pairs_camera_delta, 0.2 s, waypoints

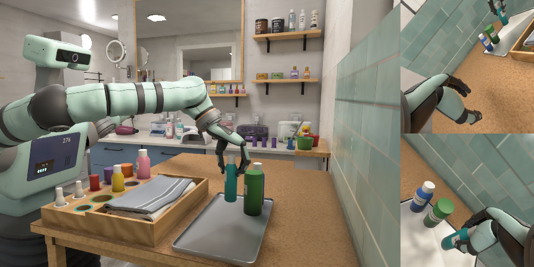R 75 87 647, 1 99 13, 93 4 -37, 22, tips 13 20 104, 18 54 106, 3 55 105. L 29 9 1063, 1 99 14, -87 -6 49, 42, tips 13 -12 105, 18 -66 106, 4 -67 105. Base. Camera 307, 0 -99 -14

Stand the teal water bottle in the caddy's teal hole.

R: position x=-25 y=-16 z=+1 rotation rx=+0.2 ry=-0.1 rz=+0.4 grip=-15 thumb thumb_x=+2 thumb_y=+17 thumb_z=-4 index index_x=-1 index_y=-10 index_z=-3 middle middle_x=+0 middle_y=-6 middle_z=-2 | L: position x=+0 y=+0 z=+0 thumb thumb_x=+0 thumb_y=+1 thumb_z=+0 index index_x=+0 index_y=+1 index_z=+0 middle middle_x=+0 middle_y=+0 middle_z=+0 | base forward=+0 left=+0 turn_left=+0.0
